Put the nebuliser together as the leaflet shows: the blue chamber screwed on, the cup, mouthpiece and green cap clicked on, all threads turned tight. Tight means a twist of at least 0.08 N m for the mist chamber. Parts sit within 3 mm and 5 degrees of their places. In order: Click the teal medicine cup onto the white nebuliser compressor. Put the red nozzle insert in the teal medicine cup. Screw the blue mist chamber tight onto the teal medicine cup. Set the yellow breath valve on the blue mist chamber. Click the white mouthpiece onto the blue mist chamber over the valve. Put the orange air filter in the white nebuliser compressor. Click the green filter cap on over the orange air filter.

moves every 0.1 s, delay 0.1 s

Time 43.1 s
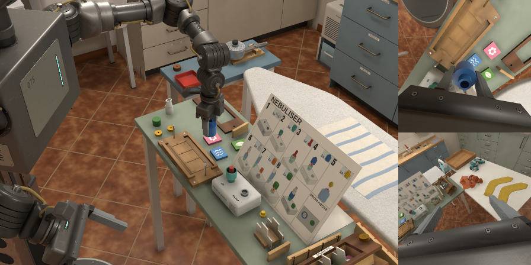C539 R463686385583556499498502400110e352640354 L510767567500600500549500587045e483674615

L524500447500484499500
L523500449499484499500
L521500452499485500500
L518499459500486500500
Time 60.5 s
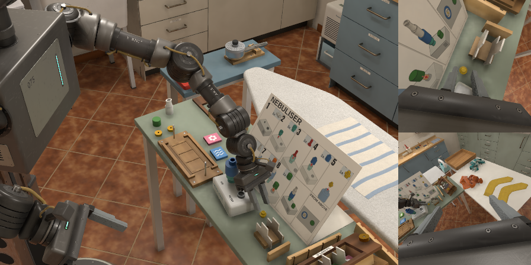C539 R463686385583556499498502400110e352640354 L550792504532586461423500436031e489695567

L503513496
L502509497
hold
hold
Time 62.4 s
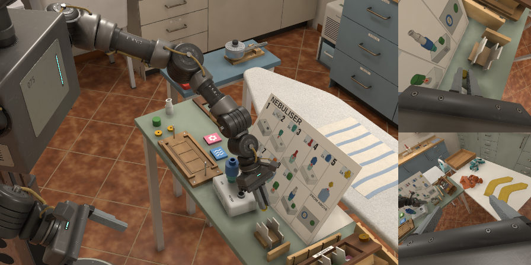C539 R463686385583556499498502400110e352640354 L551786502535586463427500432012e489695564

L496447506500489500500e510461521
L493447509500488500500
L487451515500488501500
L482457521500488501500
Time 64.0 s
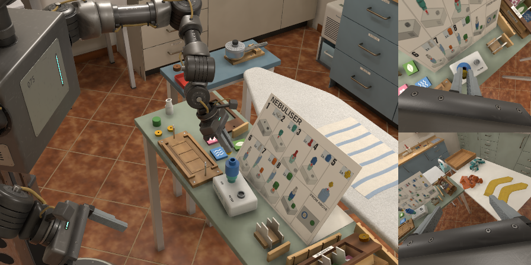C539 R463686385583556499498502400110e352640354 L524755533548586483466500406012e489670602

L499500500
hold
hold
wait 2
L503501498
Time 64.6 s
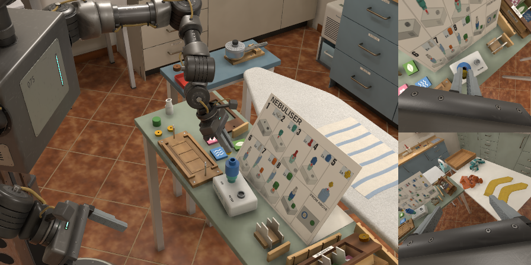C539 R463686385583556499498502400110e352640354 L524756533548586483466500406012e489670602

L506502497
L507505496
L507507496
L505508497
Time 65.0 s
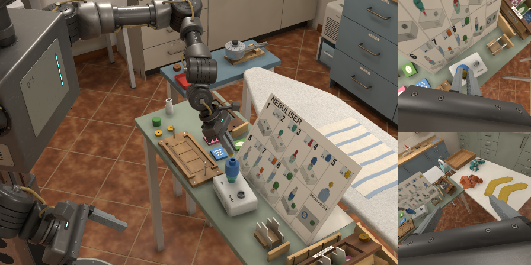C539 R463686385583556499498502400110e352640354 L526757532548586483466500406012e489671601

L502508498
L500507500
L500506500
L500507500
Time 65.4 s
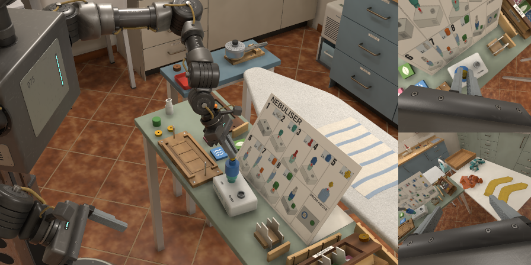C539 R463686385583556499498502400110e352640354 L527760531548586483466500406012e489673600

L500507500
L500507500
L500506500
hold
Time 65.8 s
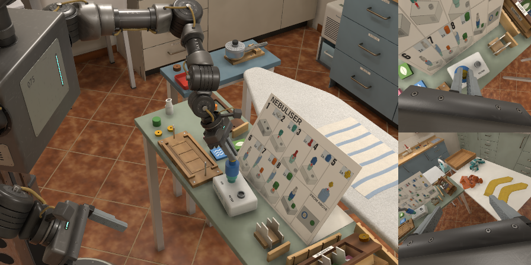C539 R463686385583556499498502400110e352640354 L528763531548586483466500406012e489675600

hold
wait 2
L500501500500500500519
hold
hold
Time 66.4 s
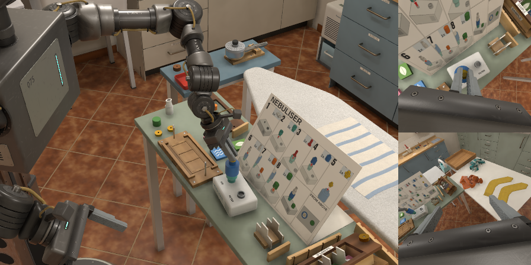C539 R463686385583556499498502400110e352640354 L528763531548586483466500406012e489676600

hold
hold
hold
L499497501
L497491502
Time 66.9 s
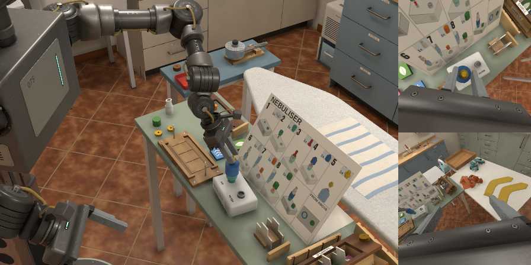C539 R463686385583556499498502400110e352640354 L528763531548586483466500406031e489676600

L494487506500498500520
L490486513500495500500
L485492524499490501500
L480500535499486501500e494495518
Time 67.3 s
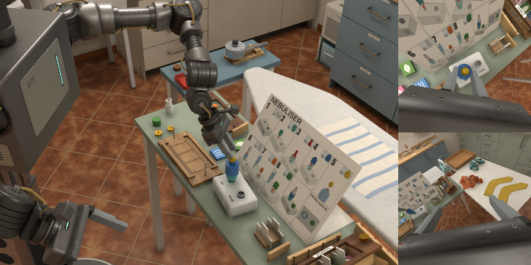C539 R463686385583556499498502400110e352640354 L525759534549586484469500405031e489673602

L477506543500482501500
L477508545500481501500
L477509546500480501500
L476510546500481501500
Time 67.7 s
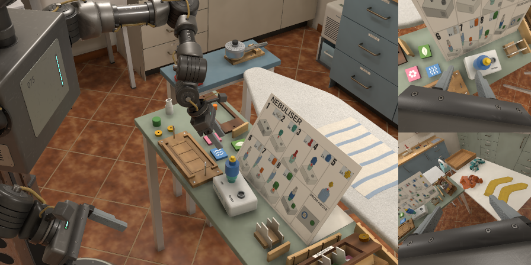C539 R463686385583556499498502400110e352640354 L517760550550586495491499400051e486672609

L476509546500481501500
L476509545500481501500
L476509545500480501500e494497511
L475509546500480501500e495491509
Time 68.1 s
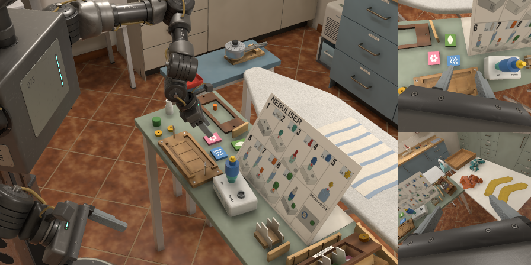C539 R463686385583556499498502400110e352640354 L507764568549587507518498402051e482674617

L476508545500481501500e492494513
L475509545500481501500e489500518
L474509546500480501500
L475509545500481501500
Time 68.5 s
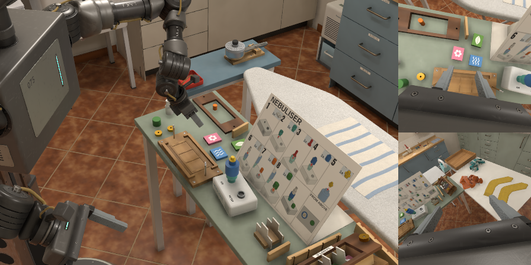C539 R463686385583556499498502400110e352640354 L497767587544588520544498410051e478672623

L475509545500481501500
L475509545500481501500
L474508545500480501500
L474508545500480501500
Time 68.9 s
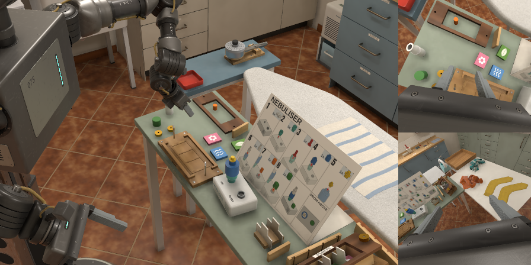C539 R463686385583556499498502400110e352640354 L487771605536588530567498425051e470674633

L474508544500481501500
L475509544500481501500
L475508543500482501500
L477507539499483501500
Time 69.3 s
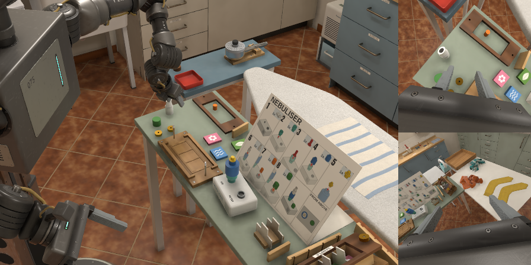C539 R463686385583556499498502400110e352640354 L476775623525589539585499447051e458675645

L482506531499487501500
L488504520500491501500
L493502511500495500500
L497501504500498500500
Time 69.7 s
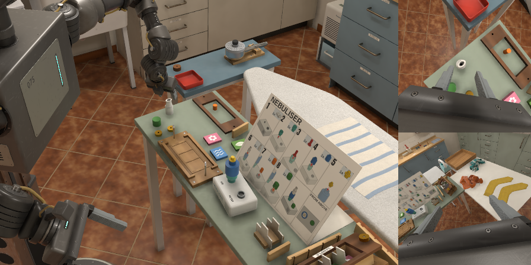C539 R463686385583556499498502400110e352640354 L468777636516589542593500464051e447674653

hold
L500500500
hold
hold
hold
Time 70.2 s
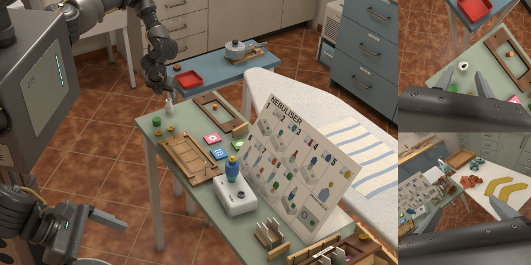C539 R463686385583556499498502400110e352640354 L467777637515589542594500466051e445674653

hold
L501504501
L501509503
L501518505e499509499
L501526507e499513498
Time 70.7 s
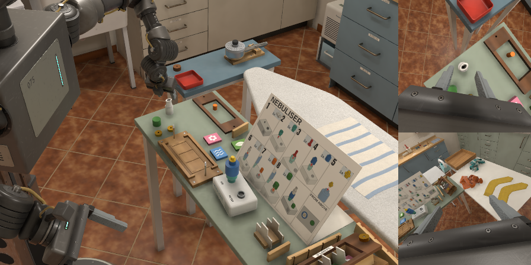C539 R463686385583556499498502400110e352640354 L468781638515589542594500466051e445676653

L502530508
L503530508
L502525506
L501518505e497511499
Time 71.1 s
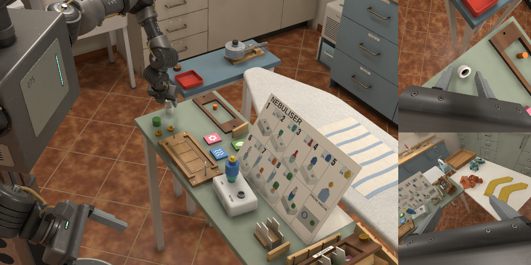C539 R463686385583556499498502400110e352640354 L469792641515589542594500466051e446680652

L501513503e497510499
L500509503
hold
L500501500
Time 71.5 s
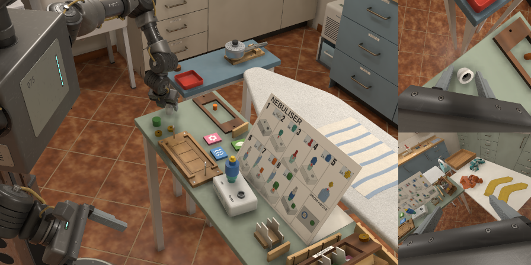C539 R463686385583556499498502400110e352640354 L469797643515589542594500466051e446684651

hold
L500500500500500500460
L500500500500500500460
L500500500500500500460
L500500500500500500460
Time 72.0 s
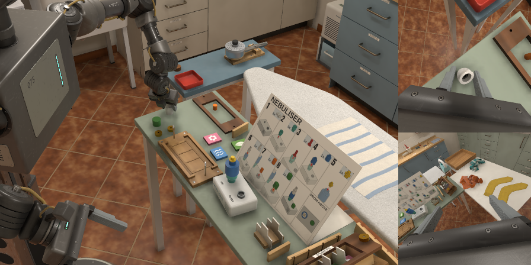C539 R463686385583556499498502400110e352640354 L469797643515589542594500466034e446684651

hold
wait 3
L500493500
L500485500
L502474497500505500500
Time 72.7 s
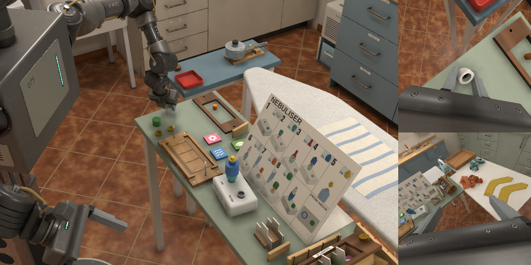C539 R463686385583556499498502400110e352640354 L469796643515589542594500466031e445683651

L504466493501511500500
L510460482500514500500
L515461471500514500500
L518469467500515500500
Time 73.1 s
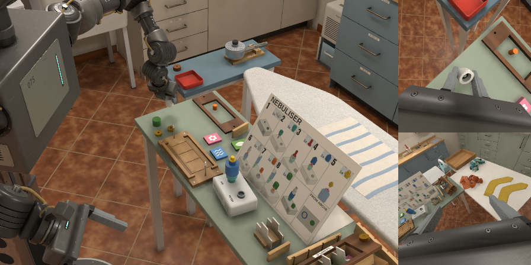C539 R463686385583556499498502400110e352640354 L472781638522589539588500452031e442676655

L518480468501516500500
L517486471501518500500
L515489473500519500500
L515490470499519500500
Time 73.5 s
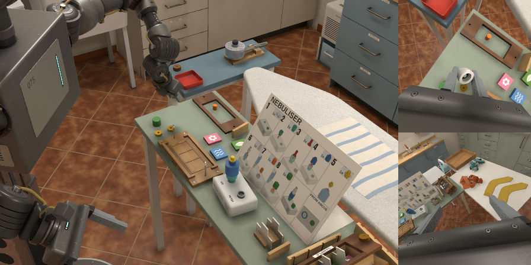C539 R463686385583556499498502400110e352640354 L478774627529589535577500436031e446676652

L516491466499519500500e516497490
L520490459500520500500
L524490454500520500500
L525490451500519500500
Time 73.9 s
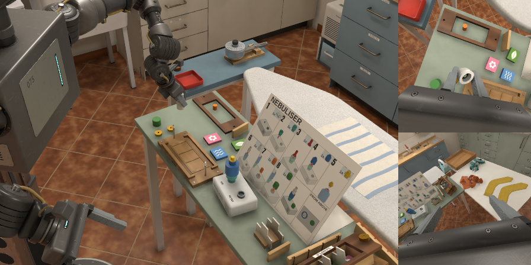C539 R463686385583556499498502400110e352640354 L485770613537589525556500417031e453675649

L524489451500519500500
L523489451500519500500
L523489451500520500500
L524489451500520500500e525494475
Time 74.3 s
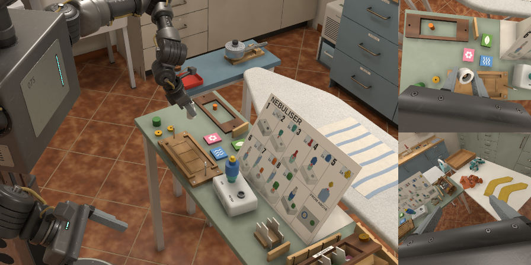C539 R463686385583556499498502400110e352640354 L495765593543589515532500405031e465675638

L524489451499519500500
L524489450499519500500
L523490450500519500500
L523489450500520500500
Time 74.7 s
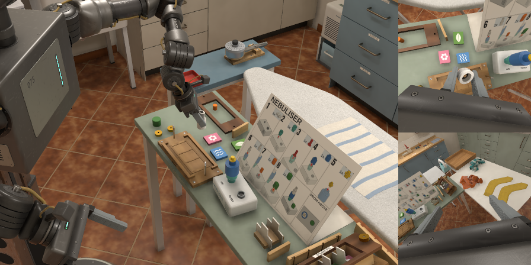C539 R463686385583556499498502400110e352640354 L504761573545589502505500400031e474674628

L523489451500520500500
L523489452499519499500
L522489451499519499500e515493474
L520490455499518500500e513492475
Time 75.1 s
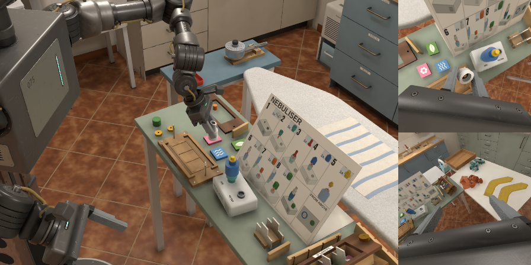C539 R463686385583556499498502400110e352640354 L514757552544589490477500403031e482673617

L518491460500516500500e512494477
L513493471500512500500e507500483
L508496482500507500500e505500489
L504498492499503500500
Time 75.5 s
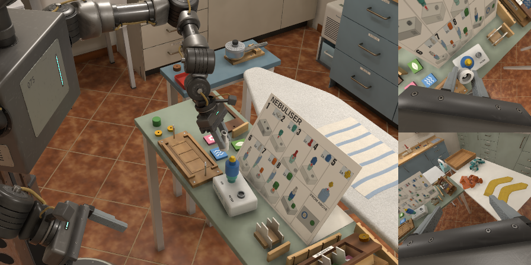C539 R463686385583556499497502400110e352640354 L521753536540589481456500410031e486671608

L501499497
L500499500500501500500
hold
hold
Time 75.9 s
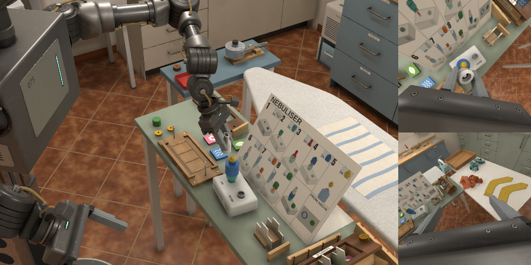C539 R463686385583556499498502400110e352640354 L522753534540589479453500412031e487671606

hold
hold
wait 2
L503500499
L506501497
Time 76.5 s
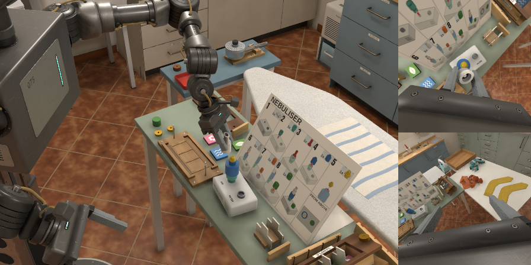C539 R463686385583556499498502400110e352640354 L522753534539589479453500412031e487670606

L509503495500499500500
L511504494
L510504495
L507504496
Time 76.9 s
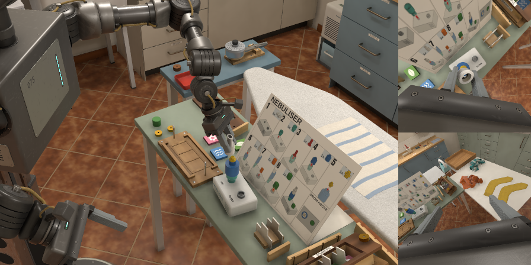C539 R463686385583556499498502400110e352640354 L526754532539590479453500411031e488672603

L504505498
L502505499
L501507500
L500509500
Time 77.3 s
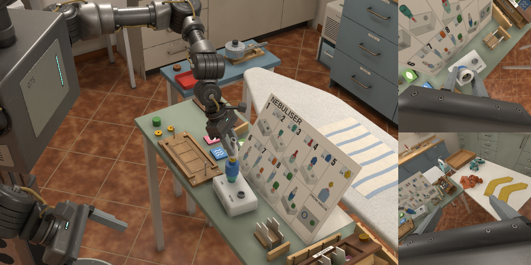C539 R463686385583556499498502400110e352640354 L528756531540589479454500411031e488673603

L499509500
L500508500
L500508500
L500509501
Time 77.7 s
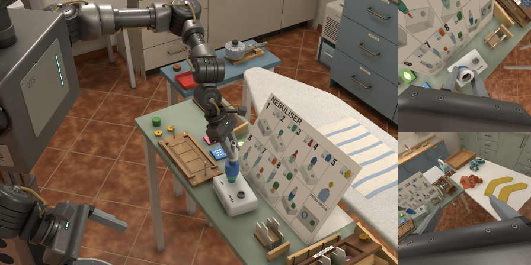C539 R463686385583556499498502400110e352640354 L528759531540589479454500411031e488675602

L500509500
L500508500
L500508500
L500509500
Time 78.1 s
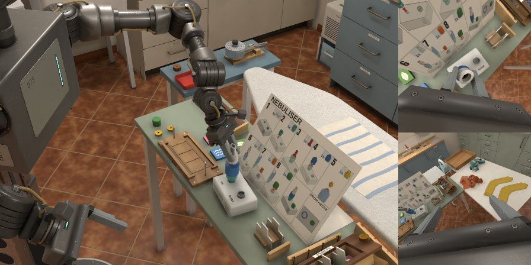C539 R463686385583556499498502400110e352640354 L528762531540589479454500411031e488677602

hold
L500505500
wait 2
L501508500
L501511500
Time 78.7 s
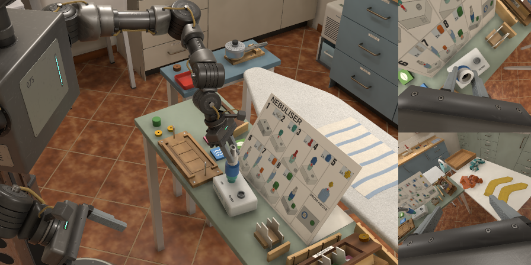C539 R463686385583556499498502400110e352640354 L528763531540589479454500411031e488678602

L502514499
L503515499
L503515499
L503516499
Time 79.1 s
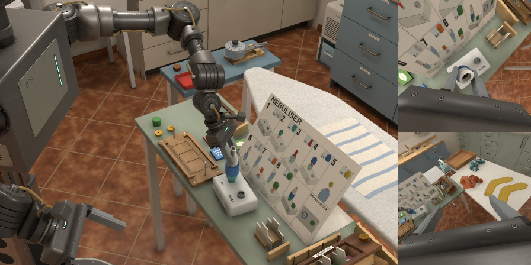C539 R462686385583556499498502400110e353640354 L528765531540589479454500411031e488679602

L503517499
L503516499
L502512500
L501508500
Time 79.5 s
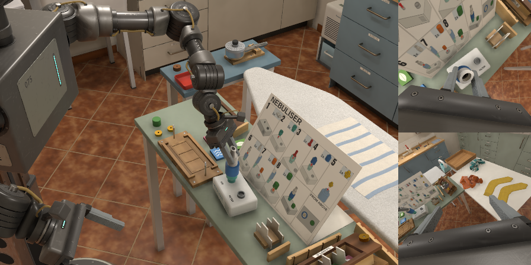C539 R462686385583556499498502400110e353640354 L528765531541589479454500411031e488679602

L500504500
L500501500
L500500500
hold
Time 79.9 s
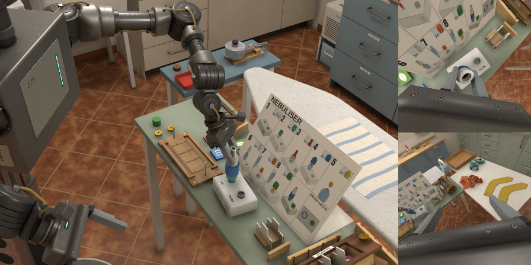C539 R463686385583556499498502400110e352640354 L528765531540589479453500411031e488679602

hold
L500500500500500501519
hold
hold
hold
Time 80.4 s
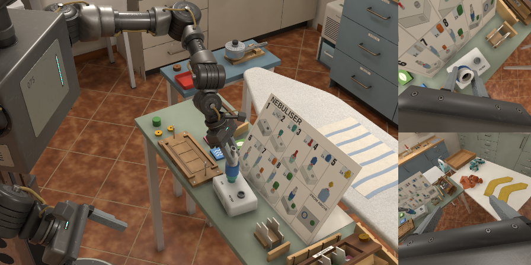C539 R463686385583556499497502400110e352640354 L528765531540589479453500411034e488679602

hold
hold
L499497500
L497491501
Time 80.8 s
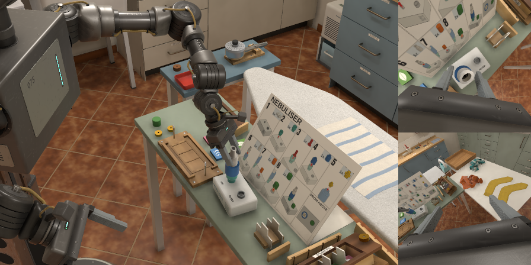C539 R463686385583556499498502400110e352640354 L528764531539590479454500411050e488679602

L495479503
L491465505e500474507
L488459512500499500500
L485462524501497500500
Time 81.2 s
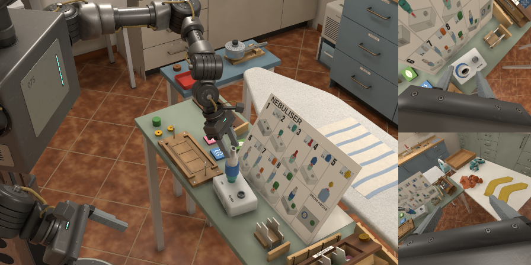C539 R463686385583556499498502400110e352640354 L525754532540589479454500411050e488673604

L482474537500493500500
L481487548500489499500
L481497555500486499486
L481500557500486500500
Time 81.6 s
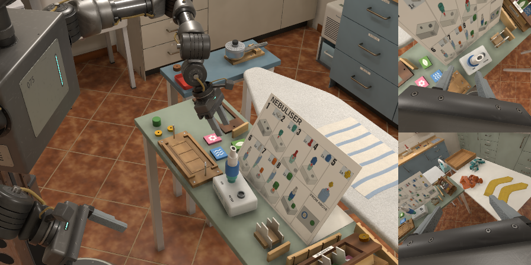C539 R463686385583556499498502400110e352640354 L518745548543589484464500407050e483666616

L482500558500487500500
L484500559500488500500
L486501559500488499500e462499542
L489501561500488499500e458499541
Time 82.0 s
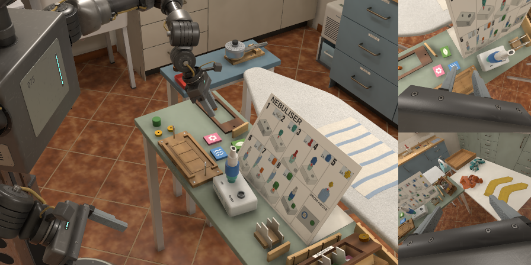C539 R463686385583556499498502400110e352640354 L511745572546589491482500402036e471666633

L492500560500488500500e458499537
L494500561500488500500e456499535
L497500560500488499500
L500500561501488499500
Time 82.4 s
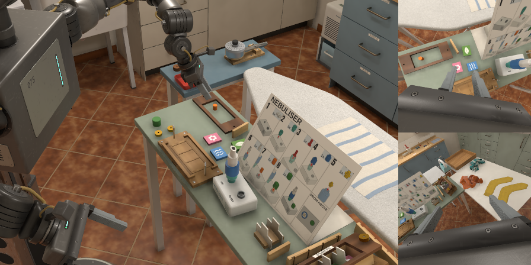C539 R463686385583556499498502400110e352640354 L508745596547588499498500400036e453665649

L502500561501488499500
L504499561500488499500
L506504560500488499500
L508511558500486499500
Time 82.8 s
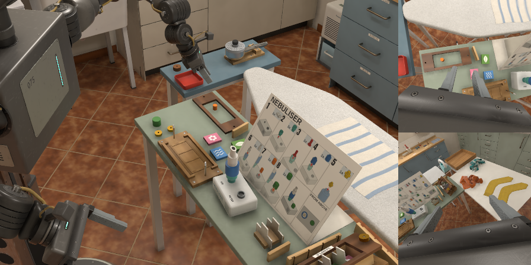C539 R463686385583556499498502400110e352640354 L509745621548588507515500401036e437666658

L508524551501485499500
L506538538501485499500
L504550527501486499500
L503556516500487499500
